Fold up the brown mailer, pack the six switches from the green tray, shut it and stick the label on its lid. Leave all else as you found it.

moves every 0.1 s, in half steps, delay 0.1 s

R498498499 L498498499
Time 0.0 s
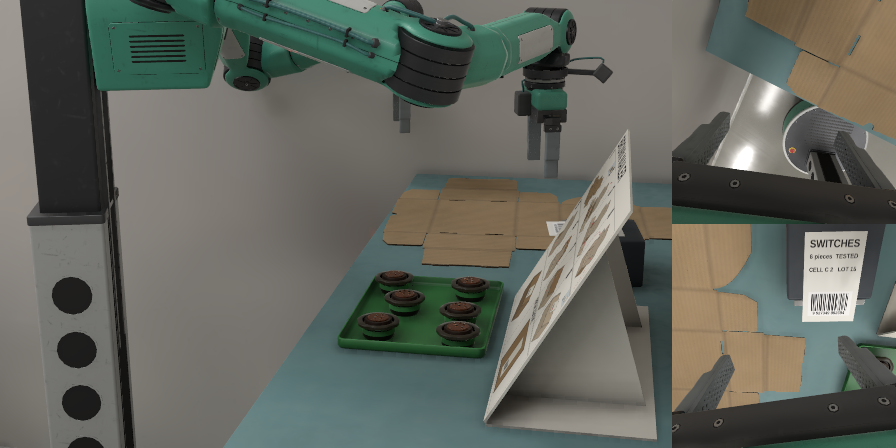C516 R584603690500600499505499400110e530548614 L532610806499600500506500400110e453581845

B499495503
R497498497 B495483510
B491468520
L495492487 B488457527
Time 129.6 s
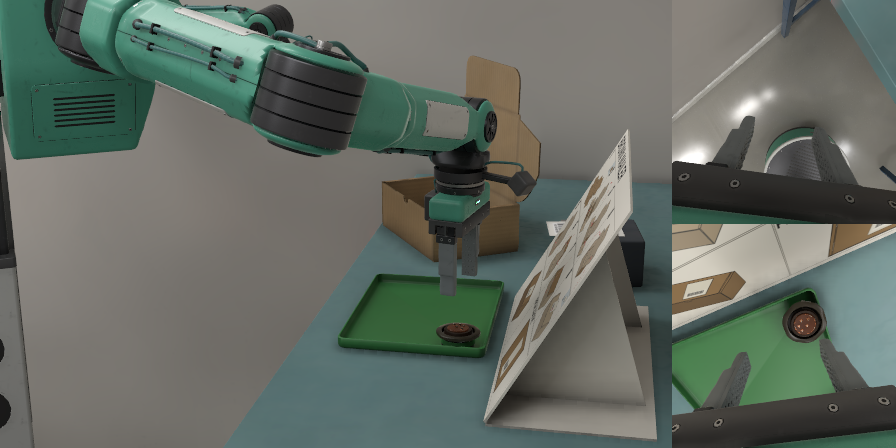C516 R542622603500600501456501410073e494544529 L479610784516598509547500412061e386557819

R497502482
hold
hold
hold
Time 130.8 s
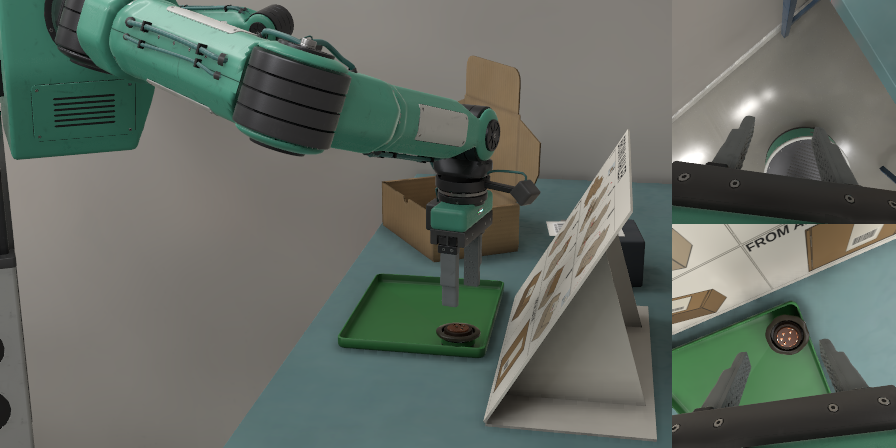C516 R542623599500600501456500410073e490543526 L479610784516598509547500412061e386557819

R494556495
R495550496498500499500
R494540498
R496526499
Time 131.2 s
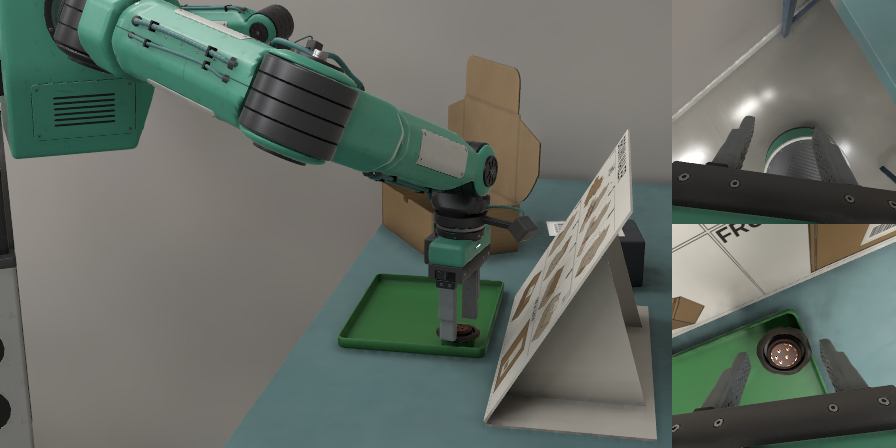C516 R541635598500600500456500410073e491545527 L479610784516598509547500412061e386557819

R498512499
R498502499
hold
R498498499500500500471
hold
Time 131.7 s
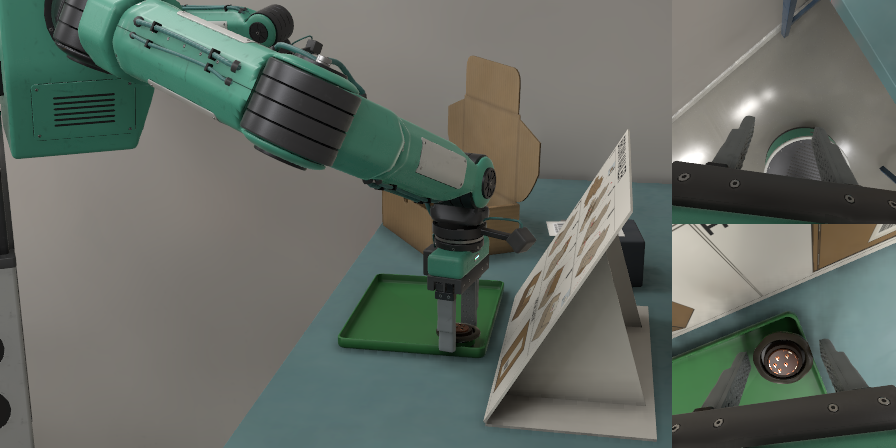C516 R541638598500600500456500410073e492547528 L479610784516598509547500412061e386557819

hold
hold
hold
hold
R499462502
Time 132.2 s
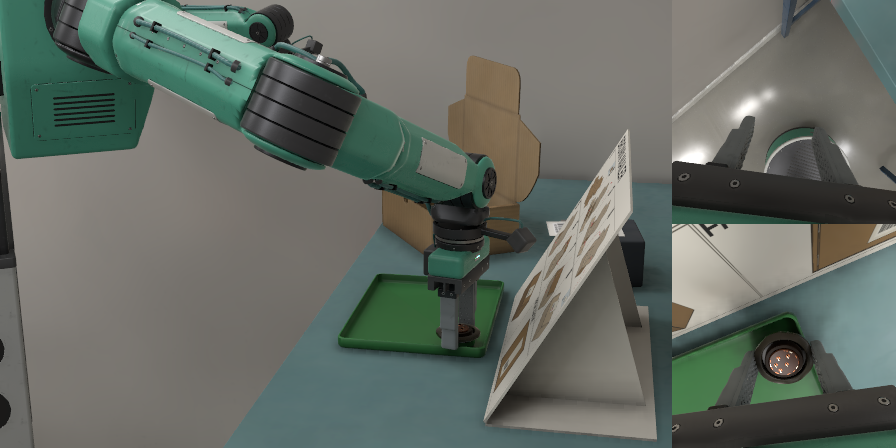C516 R541638598500600500456500410055e492547528 L479610784516598509547500412061e386557819

R499426504
R499414520
R500424541
R504446569
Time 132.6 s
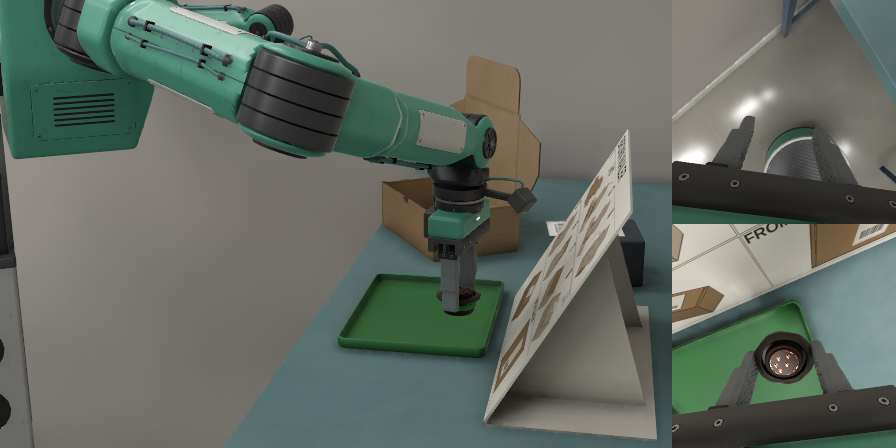C516 R541623601500600500456500410055e491543527 L479610784516598509547500412061e386557819

R506468592e562504557
R506478602e566508565
R504478601e560514569
R501480601e560512576
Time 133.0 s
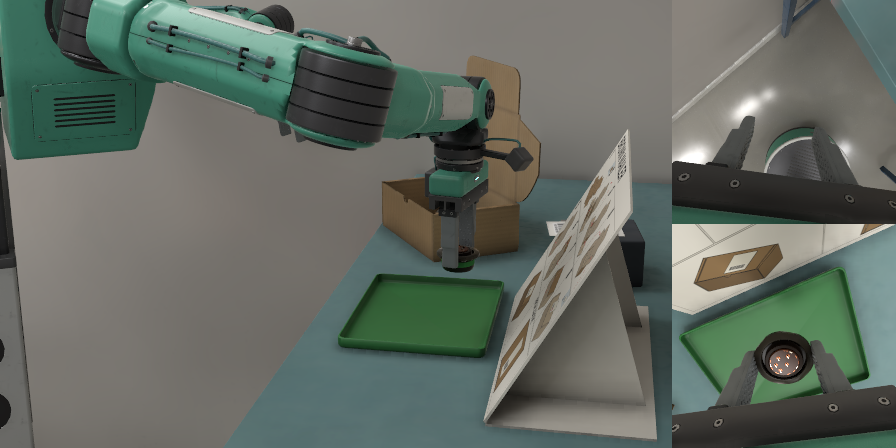C516 R543616621500600499456499410055e502544537 L479610784516598509547500412061e386557819

R504480601
R504480601
R504482601
R505486603
